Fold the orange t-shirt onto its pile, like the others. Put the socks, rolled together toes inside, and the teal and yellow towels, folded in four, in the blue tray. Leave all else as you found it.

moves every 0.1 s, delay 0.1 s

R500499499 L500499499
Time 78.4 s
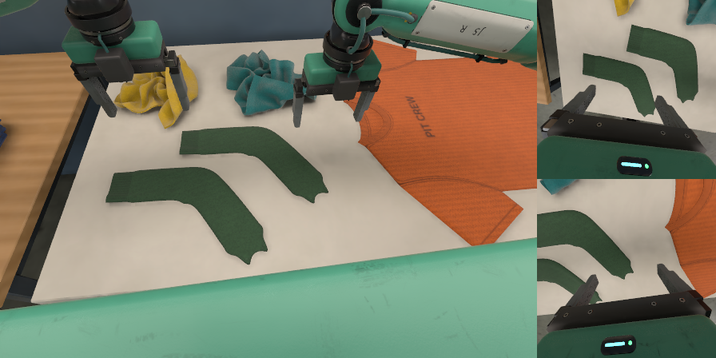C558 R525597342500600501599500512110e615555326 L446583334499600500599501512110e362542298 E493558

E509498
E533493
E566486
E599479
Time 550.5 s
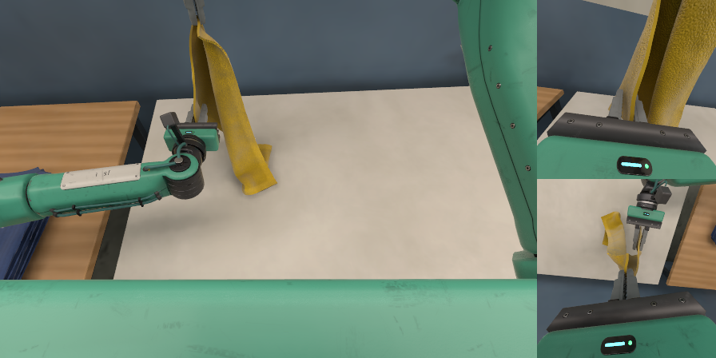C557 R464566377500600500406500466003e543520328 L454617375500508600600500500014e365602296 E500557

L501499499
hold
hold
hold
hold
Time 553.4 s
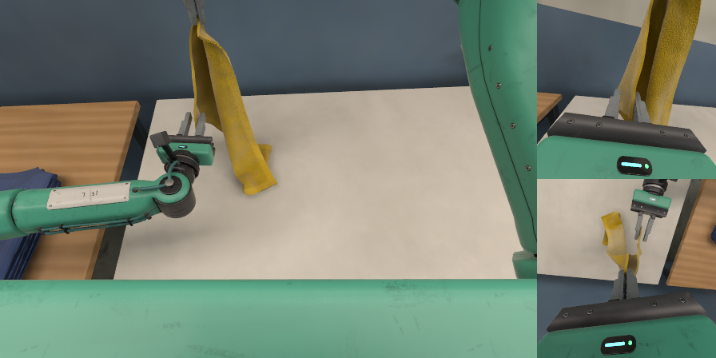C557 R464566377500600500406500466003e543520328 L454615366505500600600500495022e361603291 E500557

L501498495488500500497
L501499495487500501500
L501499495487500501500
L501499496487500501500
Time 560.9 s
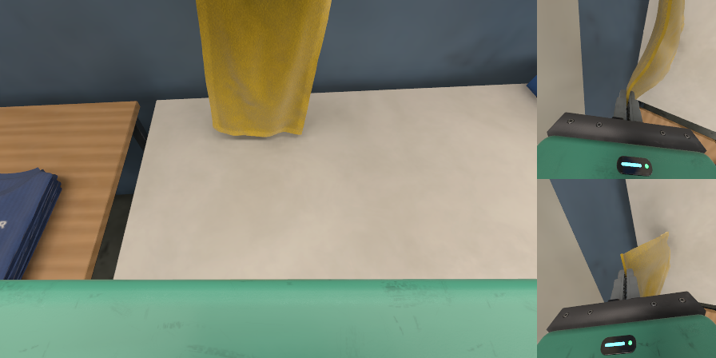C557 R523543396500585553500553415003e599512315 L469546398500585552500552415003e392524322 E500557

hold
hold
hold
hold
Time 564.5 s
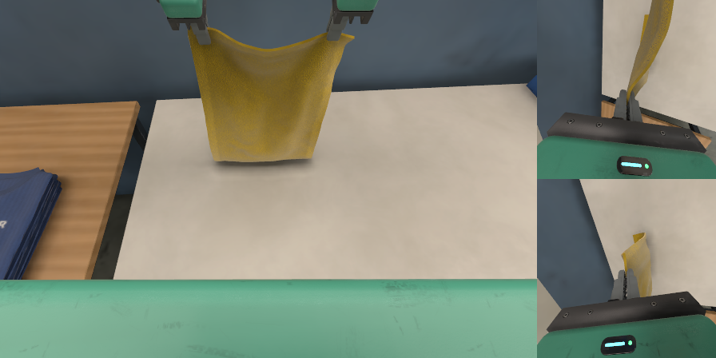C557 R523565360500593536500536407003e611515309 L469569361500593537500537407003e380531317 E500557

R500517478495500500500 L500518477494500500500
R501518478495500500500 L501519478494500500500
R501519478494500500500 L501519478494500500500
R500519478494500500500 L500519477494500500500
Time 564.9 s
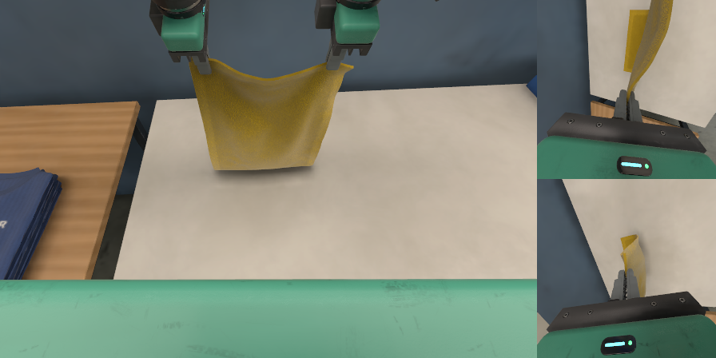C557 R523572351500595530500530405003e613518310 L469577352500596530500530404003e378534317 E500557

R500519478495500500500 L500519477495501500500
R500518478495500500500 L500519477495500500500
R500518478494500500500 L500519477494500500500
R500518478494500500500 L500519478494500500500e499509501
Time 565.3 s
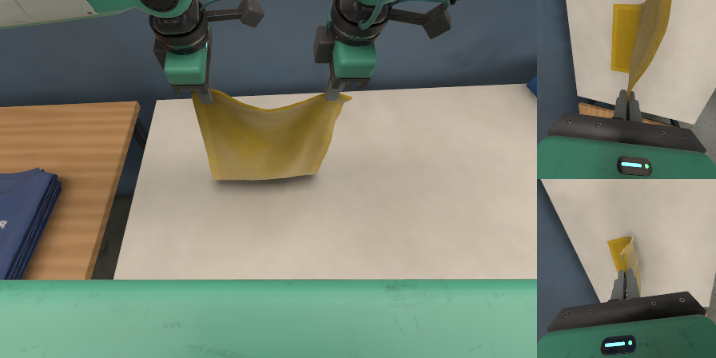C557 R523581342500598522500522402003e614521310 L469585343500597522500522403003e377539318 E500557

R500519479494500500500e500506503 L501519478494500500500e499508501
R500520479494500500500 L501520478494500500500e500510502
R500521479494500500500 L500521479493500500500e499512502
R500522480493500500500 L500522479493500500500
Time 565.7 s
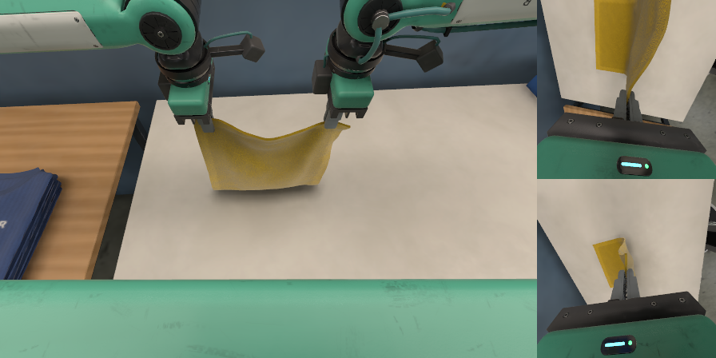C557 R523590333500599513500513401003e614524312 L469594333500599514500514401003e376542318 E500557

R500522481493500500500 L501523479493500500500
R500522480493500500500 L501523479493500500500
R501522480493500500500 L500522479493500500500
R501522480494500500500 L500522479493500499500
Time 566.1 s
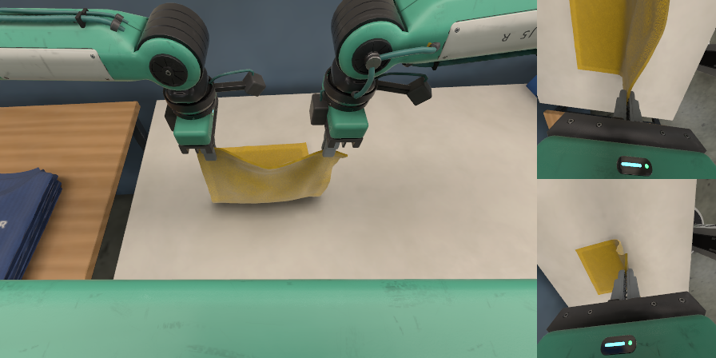C557 R523600325500600503500503400003e614529314 L469605325499600504500504400003e376548319 E500557

R500519481494500500500 L500520481494500499500
R499512487 L500513488496500500500
L500504495
hold
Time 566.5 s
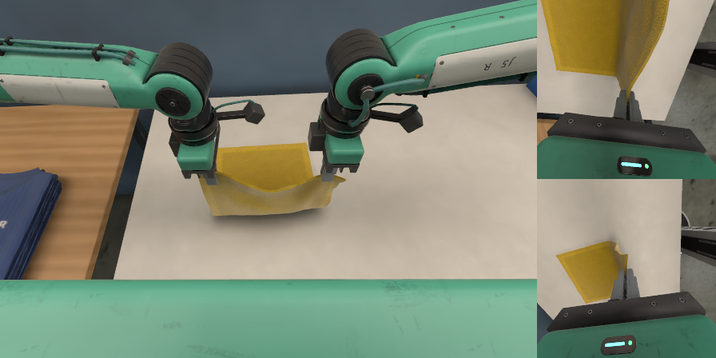C557 R523608318500600495500495400003e614534316 L469613318500600496500496400003e376554319 E500557

hold
hold
hold
hold
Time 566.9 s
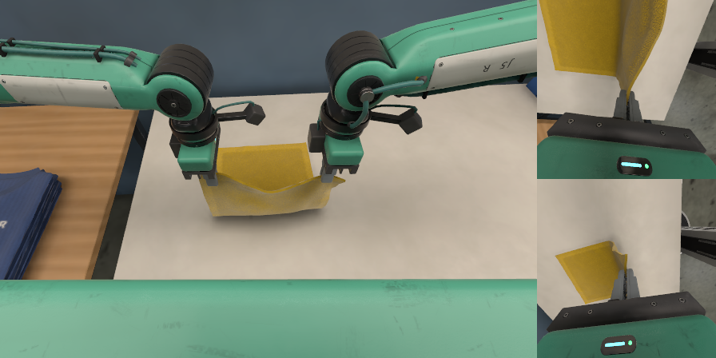C557 R523608318500600495500495400003e614534316 L469613318500600495500495400003e376554319 E500557

hold
hold
hold
hold
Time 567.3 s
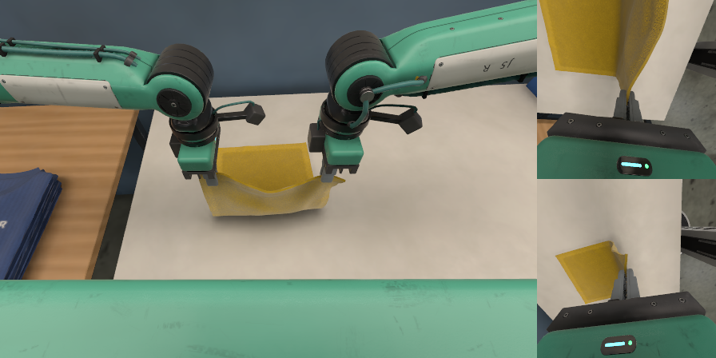C557 R523608318500600495500495400003e614534316 L469613318500600495500495400003e376554319 E500557

hold
hold
hold
hold
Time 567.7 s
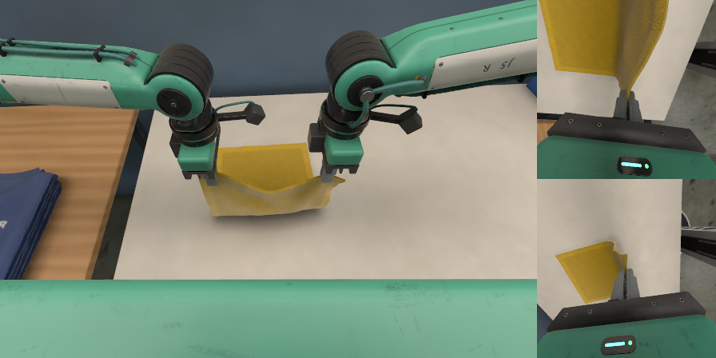C557 R523608318500600495500495400003e614534316 L469613318500600495500495400003e376554319 E500557

hold
hold
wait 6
R500503510498500500500 L499502508497500500500
R499506520496499500500 L497505518495499500500
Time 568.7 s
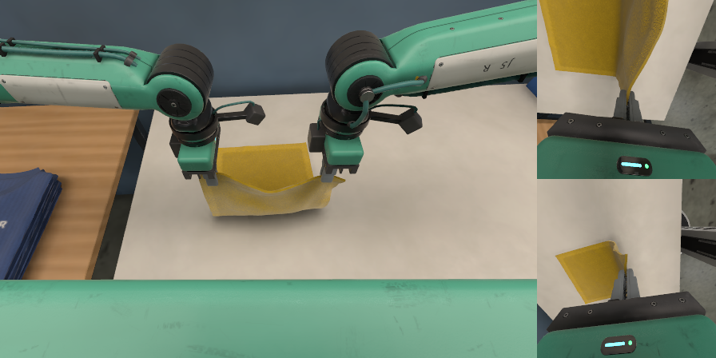C557 R523608318500600495500495400003e614534316 L469613318500600495500495400003e376554319 E500557

R498507525495499500500e493507506 L496506523495499500500
R498506525495499500500 L497506522495499499500e500504500
R498505524495499500500 L497506521495499499500e502503501
R498506523495499500500 L497506521496499500500
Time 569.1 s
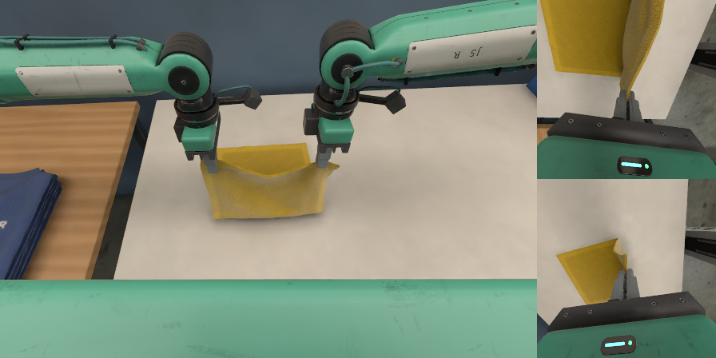C557 R523612329500599487502487401003e612537318 L468616328501599487502487401003e376557319 E500557

R498506524496499500500 L497505521496499500500
R498506525496499500500 L497506522495499500500
R498510525495499500500 L497509521495499500500
R497513524495499500500 L497512521495499500500
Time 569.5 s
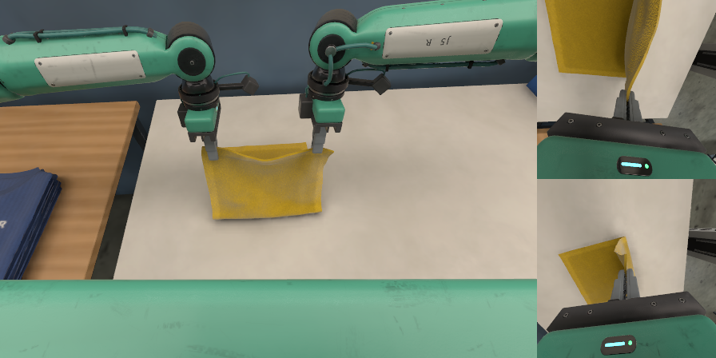C557 R522614340501598480503480402003e608541321 L466619338501598480503479402003e377558320 E500557

R497514525496499500500 L496513521495499500500
R498515525496499500500 L497513520496499500500
R498515525495499500500e482510510 L497513520496499500500
R498514525495500499500e479512511 L497513521495499500500
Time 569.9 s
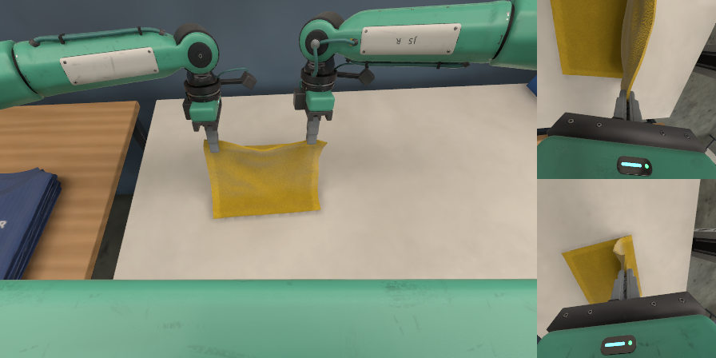C557 R521621352501596472505472404003e602547325 L465625347501596473504472404003e380562322 E500557

R498514525496500499500e478514511 L497513521495499499500
R497515524496499500500 L497514520496499499500
R498517522497499500500 L497515519496499500500
R499519519497499500500 L498517517497500500500e516508508
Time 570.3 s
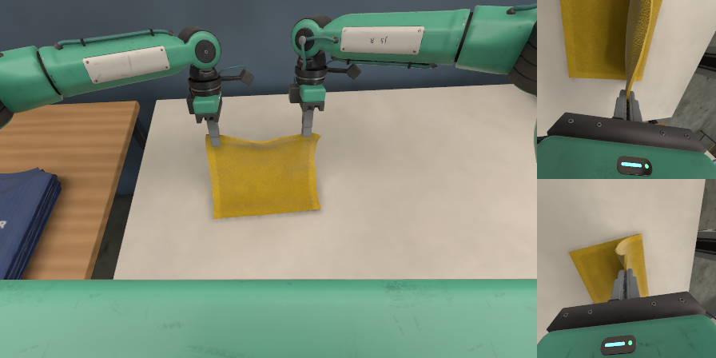C557 R520628363502594465505465406003e594552329 L464631356502594466505465406003e384566324 E500557

R499520518497500500500 L499519516497500500500
R498519517497500500500 L499518515497500500500
R498520517497500500500 L498518515497499500500
R498519518498499500500 L498518515497499500500
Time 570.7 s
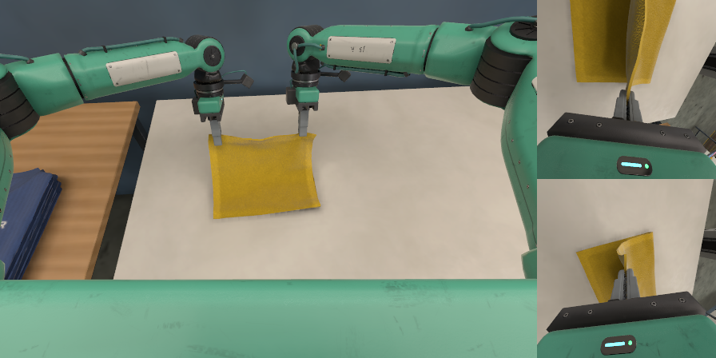C557 R519637371502592460506460408003e586560332 L463640364502592460505460408003e390570326 E500557

R499520518498499499500 L498518516497500500500
R499520517497500499500 L498518515497500500500
R499520515498500500500 L499518513
R499520512 L499518511499500500500
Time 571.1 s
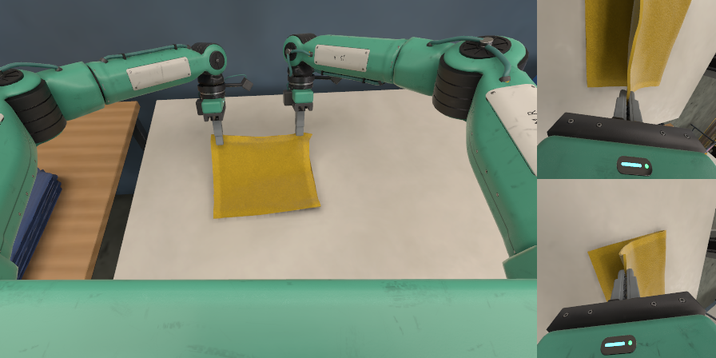C557 R519646379503590456506456410003e575567334 L462648371503590456506456410003e397576328 E500557

R499519511500500500500 L499518510
R499519511 L499518511
R499520512 L499518511500500500500e521510505
R500521511500500500500 L499519510499500500500e522510504
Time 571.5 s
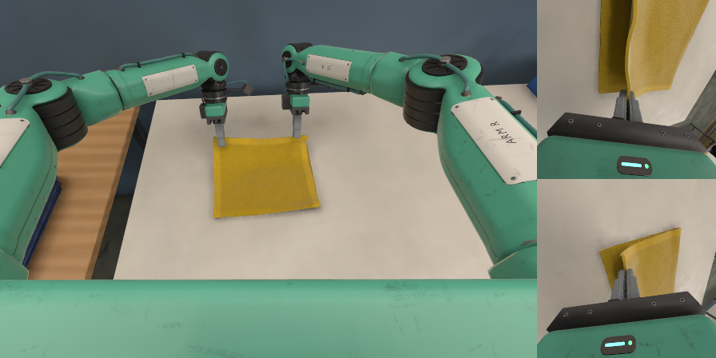C557 R518655385503589455506455411003e566575335 L462656376503589455506455411003e403581330 E500557

R500524509 L499521509e522512503
R499525506 L499523507e522513502
R499516502 L499514503e515509501
hold
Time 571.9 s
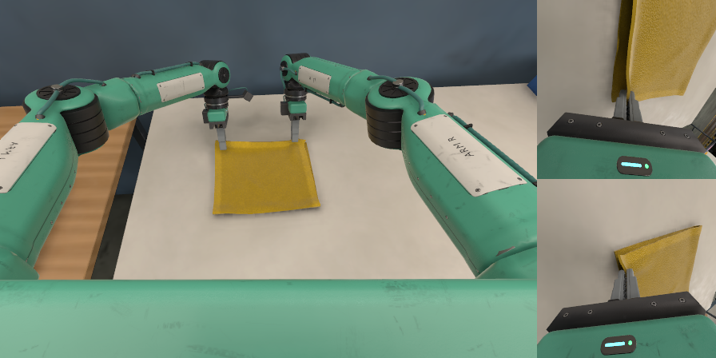C558 R517665389503589455506455411003e552584333 L462666380503589454505454411003e411585331 E500557

L500499499
hold
hold
hold
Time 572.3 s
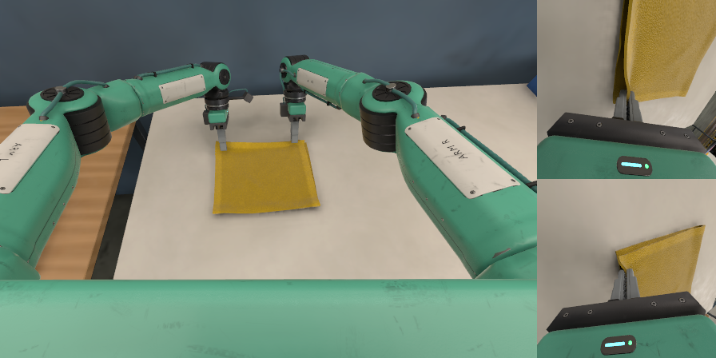C557 R517666390503589455506455411003e550585332 L462666380503589455505455411003e411585331 E500557

hold
R501498496 L500498498
R501497495
hold
hold
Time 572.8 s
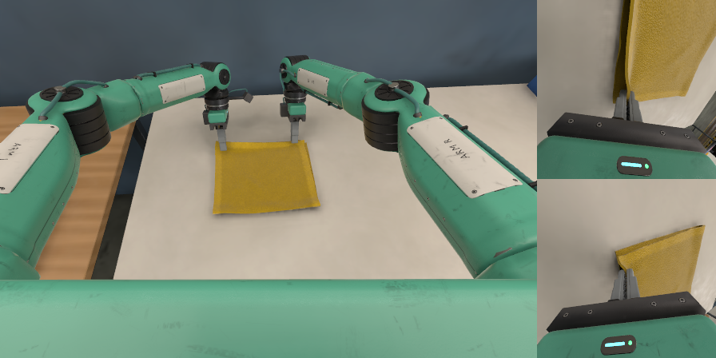C557 R517665389503589455506455411003e551584333 L462666380503589455505455411003e411585331 E500557

hold
R501499497500500500506 L500499499500500500510
L501498499500500500506
hold
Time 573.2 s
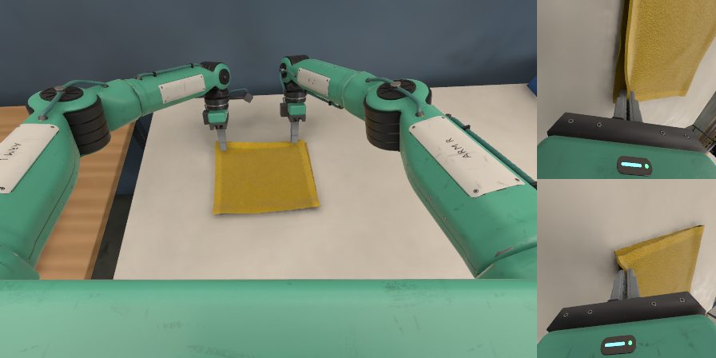C557 R517665389503589455506455411008e552584333 L461666380503589455505455411011e411585331 E500557

R501498498
R501498498500500500506 L500499498500500500507
hold
hold
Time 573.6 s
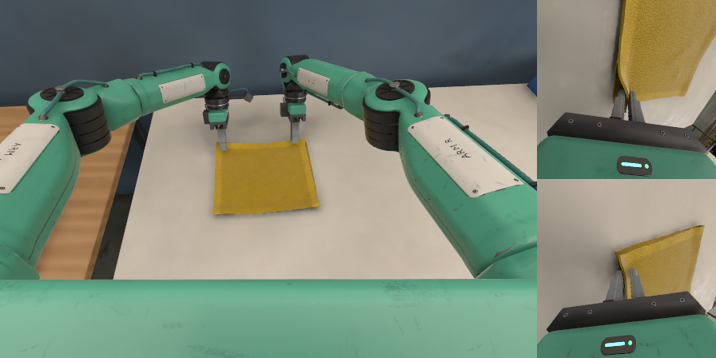C557 R518665389503589455506455411014e551584333 L462666380503589455505455411014e411585331 E500557

L500498499
R501495498 L500496501
R500491500 L500490504
R500487503500500500503 L500486507500500500503
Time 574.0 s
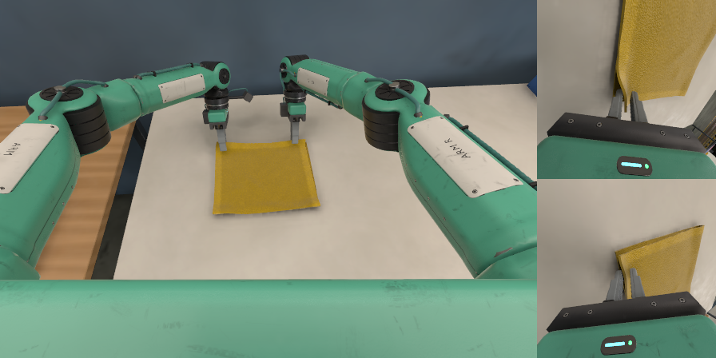C557 R517665389503589455506455411014e551584333 L461665381503589455505454411015e412585331 E500557

R500486503 L500485508
R501486503 L500485508
R501487503 L500485508
R501489502 L500488506
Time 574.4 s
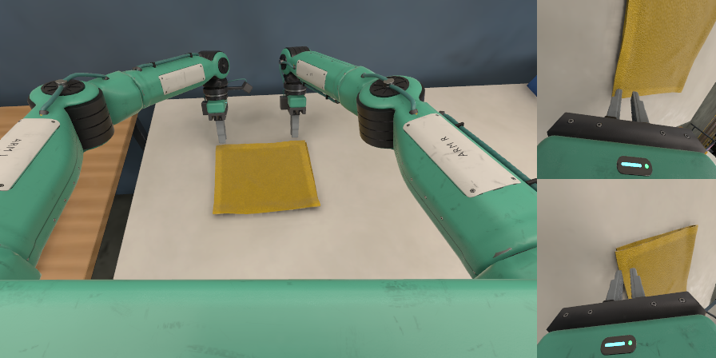C557 R517660392503589455506455411014e548583333 L461660385503589455505454411018e414582332 E500557

R501493499 L500493502
hold
hold
hold
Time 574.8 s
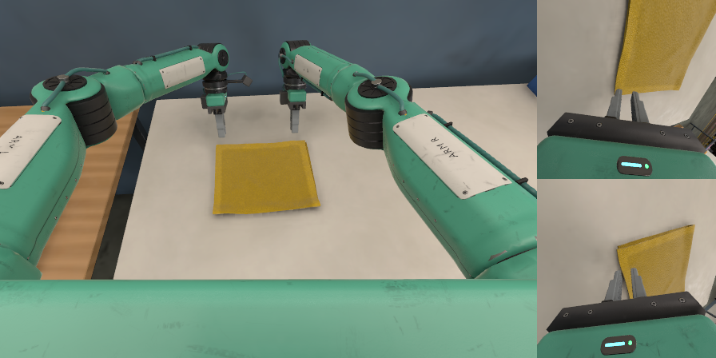C557 R517657394503589455506455411017e543582332 L461657386503589454505454411018e415581333 E500557

hold
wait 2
R500494495503494501506 L503495490504494501505
R500489494507489502511 L505491481507489502510
R500485493509487502500 L506488476508486502500e461489491
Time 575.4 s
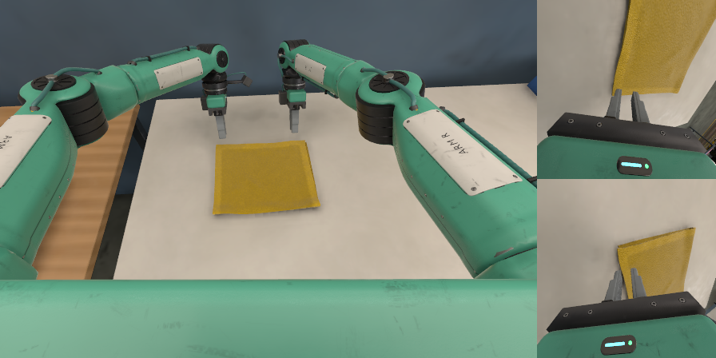C558 R517656393505590458511457410027e547581333 L462656384505591458511458410027e412581331 E500557

R498485494509485502505 L508487473509485502505
R497485496509485503500 L508487472509484502500
R497485497509485503503 L507487473509484502504
R496489497508484503500 L509490475507484502500
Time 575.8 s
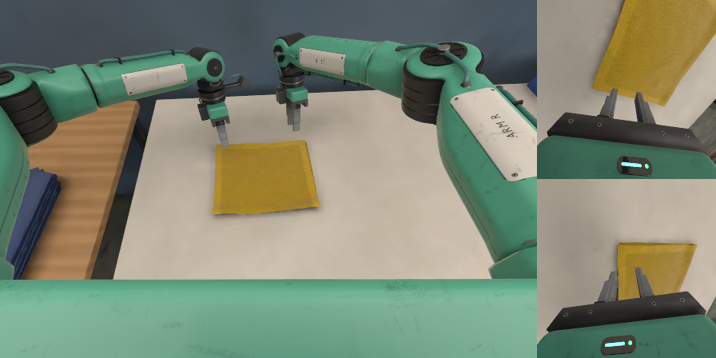C557 R516650392510596472532471410036e563570336 L465651373509596473533471410037e394575327 E500557

R494495497506484503504e504490500 L511494477505484503503
R492498498504485504500 L512498479503484503500
R491498499503485504503 L512499480503484503503
R491498499503484503500 L512499479503485503500
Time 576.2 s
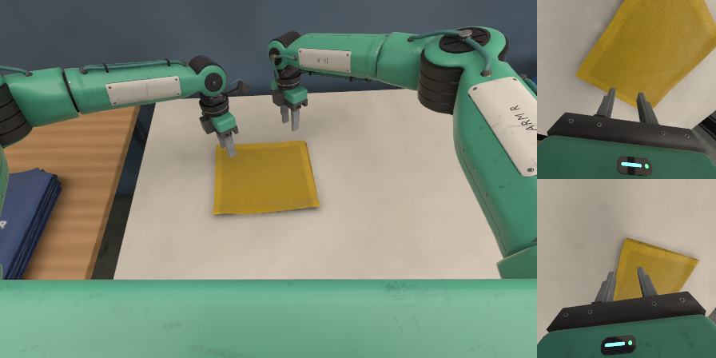C557 R513648391510598483554480418043e568565336 L469649364510598483555480419043e387573324 E500557

R491498499503484503503 L512498478503485503504e501497501
R491498498503484503500 L512498479503484503500e501497501
R491498498504485503503 L512498479503484503503e503497502
R491498498504485503500 L513498479503484502500
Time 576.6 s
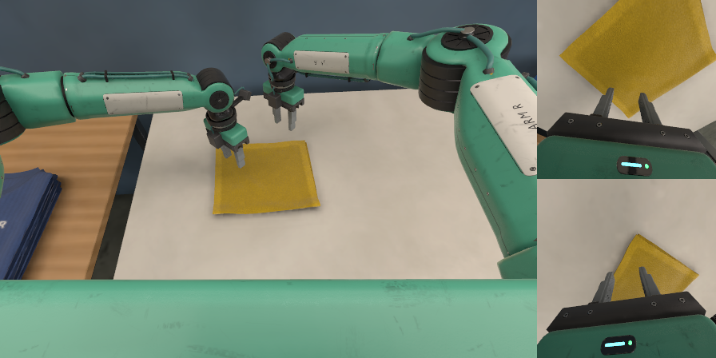C557 R508648391509599490573486433049e568564336 L474649355509599490573487433050e386571324 E500557

R492498499503484503503 L512498479503484503500
R490500496502484503500 L512500482502484503500
R488502493502484503500 L514502486501484502504
R487505491501484503500 L515505487500484502500
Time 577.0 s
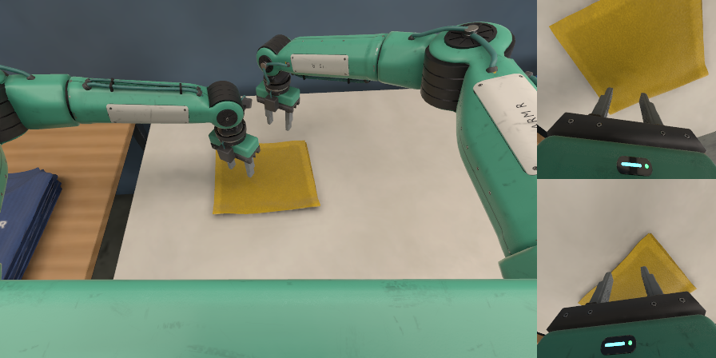C557 R504648390507600496587492452052e568563336 L479649347506600496587493452054e388571325 E500557

R488505491500484503504 L515505488500484502500
R487505490500484502500 L515505488501484502500
R487504490501484502500 L514505488501484502505e515504506
R487504490501484502500 L514505488500484502500
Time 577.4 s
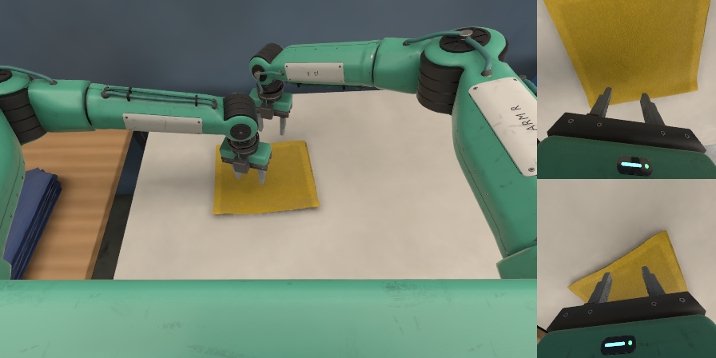C557 R498651387504600498597496475056e568565336 L485651342504600499597496474059e393574327 E500557

R487505491501484502504 L514505489500484502500
R487505491501484502500 L514505488500484502500
R487505490500484503500 L514505488501484502500
R490503492500488502500 L511503491501488502500
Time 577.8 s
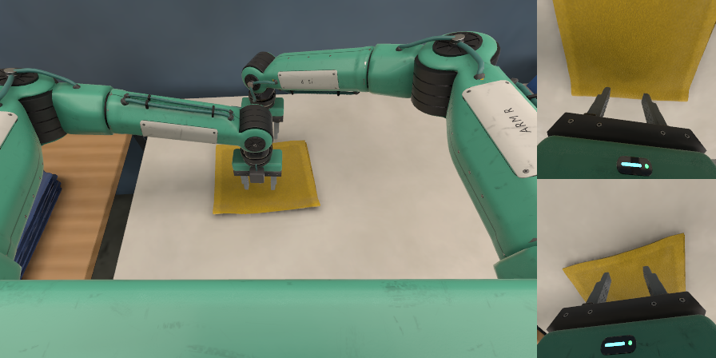C557 R492653383501600500600499499060e566567336 L491654338501600500600499499059e400576330 E500557

L505501495500494501503
L501500499
hold
hold
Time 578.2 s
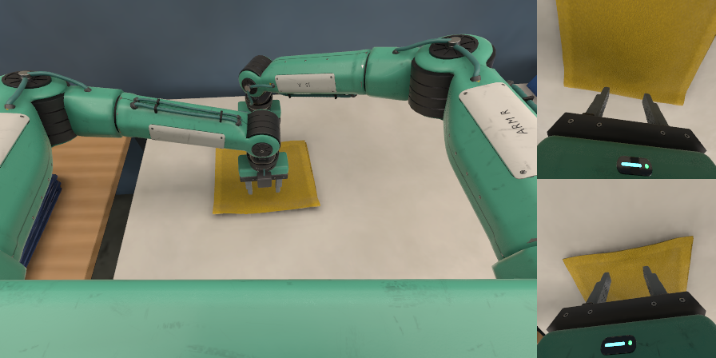C557 R490654382500600500600500507060e565568336 L493654336500600500600500507062e403578330 E500557

hold
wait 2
R500499500
R501499501
hold
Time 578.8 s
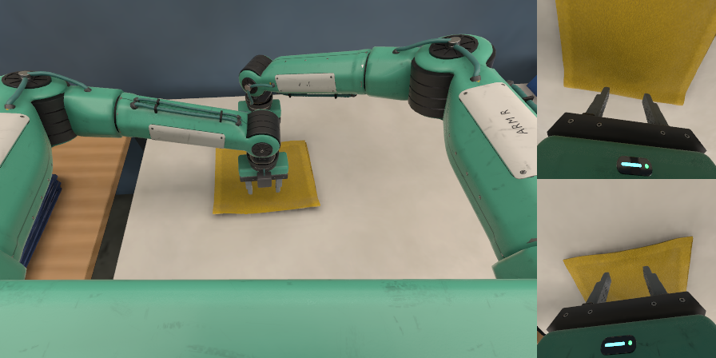C557 R490654382500600500600500506060e565568336 L493654336500600500600500507062e403578330 E500557

hold
R500501499 L500501499
R499510498500499500500 L500510497
R499520498 L501520495500499500500
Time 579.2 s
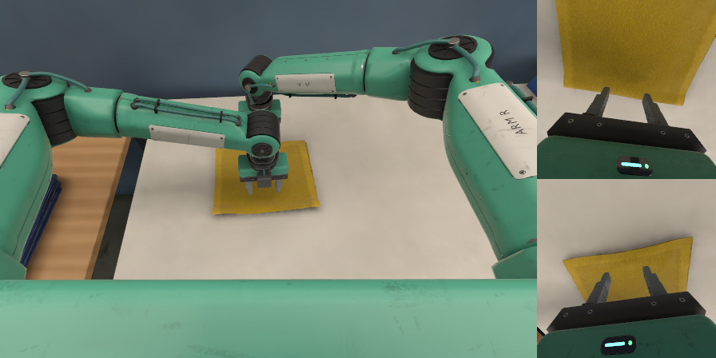C557 R490655383500600500600500507060e565568336 L493655336500600500600500507062e403578330 E500557

R499525499500499500500 L501525495e506512499
R499524500 L501524495500499500500
R499517499501499500500 L501517497
R500511498 L501510498
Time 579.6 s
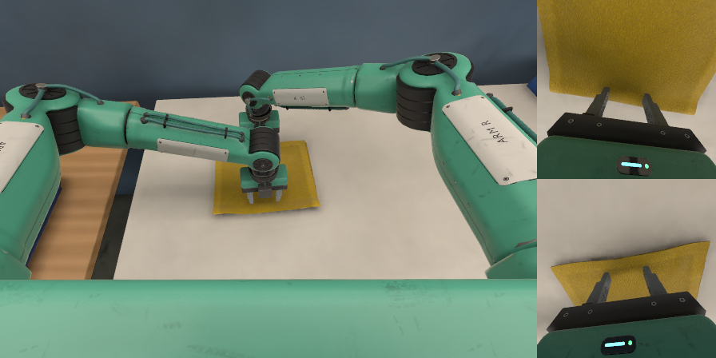C557 R490665383500600500600500508060e562574335 L494666334500600499600500508062e404583330 E500557

R500507499 L500507499
R500506499 L500506499
R500503499 L500504499
L500501499500500500497
